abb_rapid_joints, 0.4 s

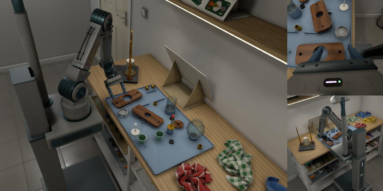R joints -27 36 14 132 -55 56 -8, 363 86 82, 10 -66 -74, -99 -14 0, 83. Torso joints 602. Base. Camera -140 -964 1024, 43 65 -63, 86 -51 7
MoveAbsJ [-27.2,36.3,14.2,131.6,-54.9,56.1,-8.3], vmax, fine, tool0;
g_MoveTo 83.2;
Set_torso [601.8];
Set_base [0.0,0.0,0.0];

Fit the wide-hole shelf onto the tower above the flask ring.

MoveAbsJ [-31.8,43.5,10.1,132.4,-63.8,50.7,6.1], vmax, fine, tool0;
